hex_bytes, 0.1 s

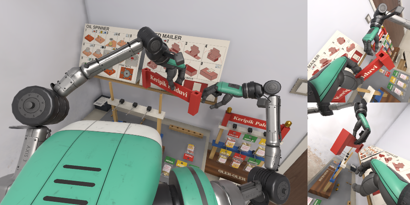R 245 395 548, -46 87 19, -77 -49 40, 28, tips 15 25 124, 24 68 125, 7 69 125, -10 40 66, -22 39 60. L 88 308 534, 3 100 8, -78 8 -63, 3, tips 16 -37 124, 23 -55 125, 7 -54 125, -10 -43 56, -22 -42 51. Base. Camera 841, 2 59 81, 100 -3 0

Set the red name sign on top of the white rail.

800800800800800800B518008008008008008008008008008008008008008008006F283378C7F080070BFFF800800800800800800800800800800800800800800800800800800
